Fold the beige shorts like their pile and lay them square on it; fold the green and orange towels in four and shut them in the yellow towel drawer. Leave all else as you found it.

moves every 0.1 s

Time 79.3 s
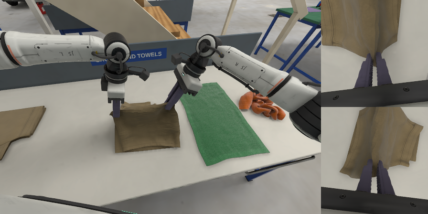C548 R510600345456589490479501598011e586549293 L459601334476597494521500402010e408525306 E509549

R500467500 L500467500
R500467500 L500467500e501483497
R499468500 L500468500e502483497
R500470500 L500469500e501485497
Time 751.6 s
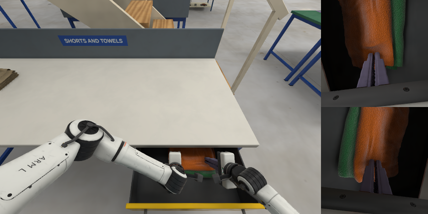C549 R564672312481583552499447585004e608596212 L523672312511585552501552415004e453577293 E500549

R500493500498500500500 L500493500499500499500
R499486499497500500528 L501486499497501499528
R500485494493500500500 L501485494494501500500
R500489488490500500540 L501488488490500500540
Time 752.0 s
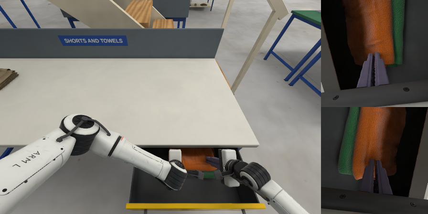C549 R564666311481587545499454589016e610595214 L523667310512588546500546411004e451574295 E500549

R500492486489500500540 L500492485489500500540
R499495485488500501540 L500496484489500500540
R500499483489500500540 L500499485489500500540
R500502484491500500528 L500501486490500500540
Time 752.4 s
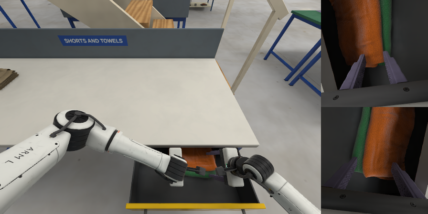C549 R564665304481593531499469595093e613593218 L523665304512594531501531405054e448571296 E500549

R500503489494500500500 L500503491494500500540
R500503496 L500503498498500500529
R500506500 L500505501
R500509500 L500508501
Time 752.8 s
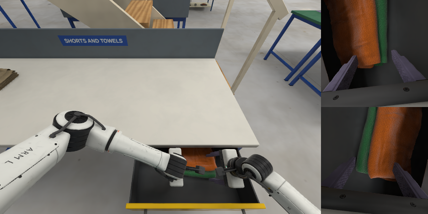C549 R564667302481594527499472596094e613594219 L523667303512595527501527404087e448572296 E500549

R500512499 L501512501
R500515498 L501515501
R499516499 L500517499
R500516500 L499516500
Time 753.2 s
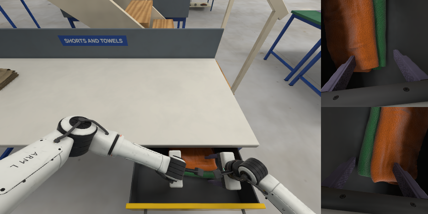C549 R563673301481594527499472596094e612595218 L524674303512595527501527404094e449575294 E500549

R500510500 L499510500
R500503500
hold
L500500500
L500501500
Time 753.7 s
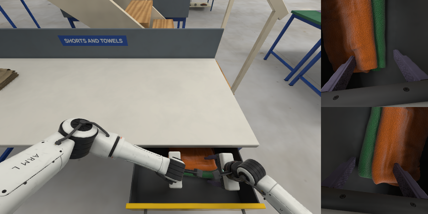C549 R563675301481594527499472596094e611595218 L523675303512595527501528404094e449576294 E500549

R500503500 L500504501
R500506500 L500507500
L500507500
L500505501
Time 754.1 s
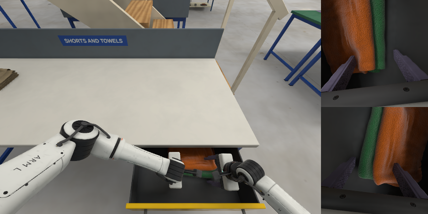C549 R563676302481594527499472596094e610596218 L524678303512595528501528404094e450577293 E500549

L500502500
R500501500 L500501500500500500500
R500502500 L499502500
L499503500
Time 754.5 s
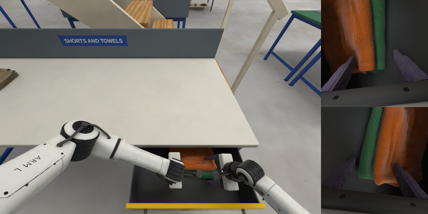C549 R563677302481594527499472596094e610596218 L524678303512595528501528404094e450577293 E500549

R500502500
R500502501500500500495 L499503501500500500495
R500501502
R500501503501500500490 L499503503501500500490
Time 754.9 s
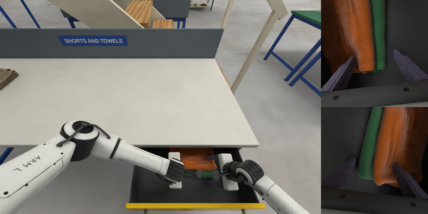C549 R563677302481594528499471596094e610596219 L524678303513595528501528404094e450577293 E500549

R500501503502500500500 L499503504502500500500
R500501502502500500491 L499503505503500500485
R500500503502500500500 L500502502502500500500
R500501503502500500495 L500502503502500500495
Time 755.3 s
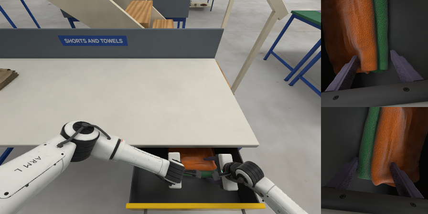C549 R563677304481593531499468595075e610596218 L524678305513594532501532405075e450578293 E500549

R500502503502500500500 L500503503502500500500
R500501502502500500495 L500503503502500500495
R500501503502500500500 L500503504503500500500
R501501503502500500495 L500502503503500500495
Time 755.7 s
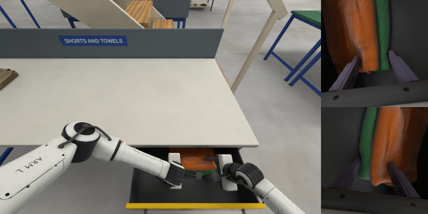C549 R563677305481592535499465594065e610596217 L524678306512593535500536407065e450578292 E500549

R501501504503500500500 L500503505503499500500
R500501503503500500495 L500502503502499500496
R500501503503500500500 L500503505503500500500
R500501503503500500495 L499502504504500500495
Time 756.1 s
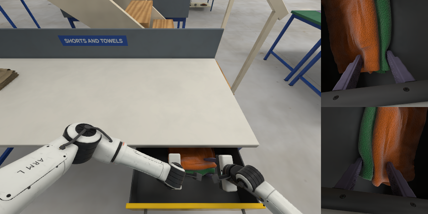C549 R564677306481590539499460592056e609596216 L524678307512591539501540408056e451579292 E500549

R500501504504500500500 L499502505504500500500
R500501503504500500495 L500502503504500500495
R500501503504500500500 L500503504505500500500
R500501503504500500494 L499502503504500500494
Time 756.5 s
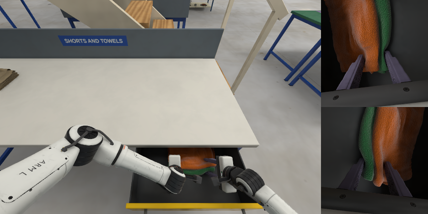C549 R563677307481587545499454589047e609596214 L524678308512588545501546411047e452580291 E500549

R500501504504500500500 L499502505504500500500
R500500503503500500495 L499501504503500500494
R500500503 L500501503
R500500503500500500494 L500501503501500500494
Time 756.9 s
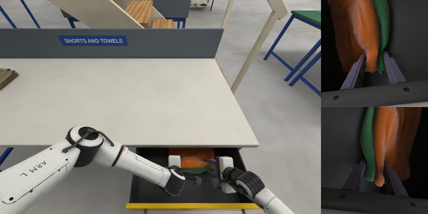C549 R563677308481586548499451587038e608596212 L524678309512587548501549413039e452580290 E500549

R500500504500500500500 L499501504
R500500503500500500494 L499502504500500500493
R500500503 L499501504
R500500503500500500490 L499501503499499501490
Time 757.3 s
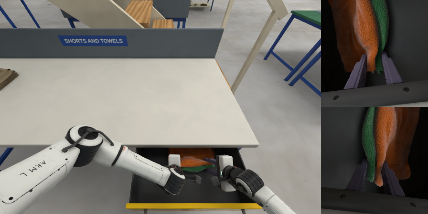C549 R563677310481586548499451587029e608596213 L524677311513586549501549413028e452580291 E500549

R500500503 L499501504
R501501502500500500471 L499502503500500500472
R500501502 L499501503
R501501501 L498502502
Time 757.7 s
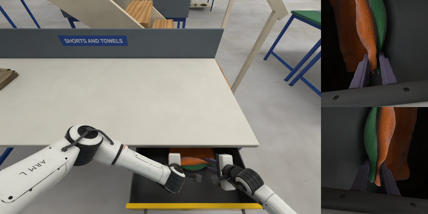C549 R563676310480585548499451587024e608596214 L524677312513586549501549413022e452580291 E500549

R501501501
hold
R501501501
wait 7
R500496501501500500500 L499498502501500501500
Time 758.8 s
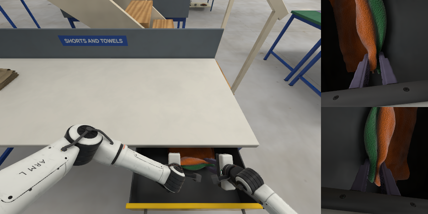C549 R563676311480586548500451587024e608596214 L524677312513587548501549413022e452580291 E500549

R500492501503500500500 L499493502503500501500
R500489501504500499500 L499489502504499501500
R500485502505500499500 L499486502505499501500
R500482503506500500500 L500482502505500501500
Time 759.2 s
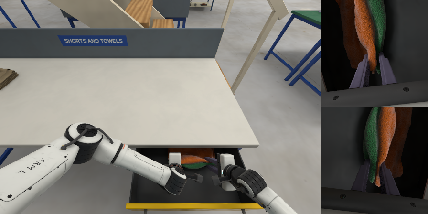C549 R563671311481583552500447585023e608595211 L523672312512584552501553415021e452578292 E500549

R500481503506499500500e491500483 L500480502506500501500
R499480503508499500500e478505475 L500479502508500501500
R500480502509500500500e474506473 L500480501509500500500e507493504
R501481502509501499500e478503477 L500482501509500500500e510489505
